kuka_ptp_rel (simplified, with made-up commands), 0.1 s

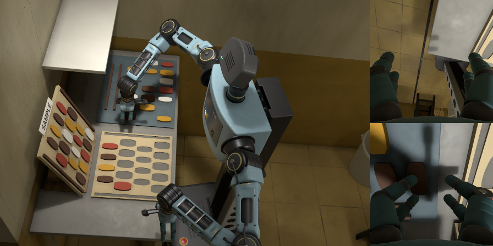R joints 61 70 -95 106 70 -62 -36, 394 -326 57, 0 0 -100, 21 98 0, 43, tips 19 -29 131, 19 30 131, -19 30 131, -19 -30 131. L joints 35 80 -55 136 -110 83 -35, 322 271 171, 0 0 -100, 0 -100 0, 112, tips 19 66 131, 19 -66 131, -19 -66 131, -19 66 131. Torso joints 799. Base. Camera 524 830 1628, -20 -55 -81, -97 20 11

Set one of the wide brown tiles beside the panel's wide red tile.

R: PTP_REL {A1 -0.30, A2 0.01, A3 0.00, A4 -0.51, A5 0.07, A6 0.40, A7 -0.46}
R: GRIP(42.9)
